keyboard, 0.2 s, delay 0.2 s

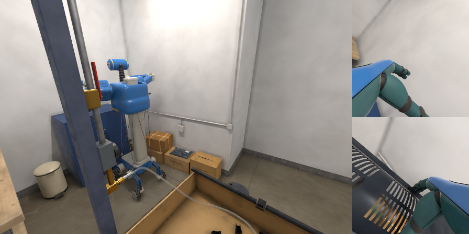R -647 360 2165, -2 99 -14, 40 13 91, 96, tips 15 -23 117, 21 111 121, 4 113 121. L -1184 156 1831, -53 3 85, 85 8 53, 96, tips 15 12 123, 21 -106 124, 4 -106 125. Base. Camera 552, -1 33 94, 100 3 0

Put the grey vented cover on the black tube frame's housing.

R> d18 r5 w5 e3
